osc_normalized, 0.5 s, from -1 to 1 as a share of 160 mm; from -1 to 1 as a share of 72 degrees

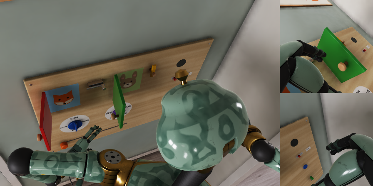R 369 -69 1202, 29 74 -61, 92 -40 -5, 81, tips 13 -10 103, 18 89 104, 3 90 105. L 222 317 967, 79 -19 -58, -57 8 -81, 81, tips 13 11 103, 18 -89 104, 3 -89 106. Camera -184 92 1890, 60 13 -79, 36 -92 12

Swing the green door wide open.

done
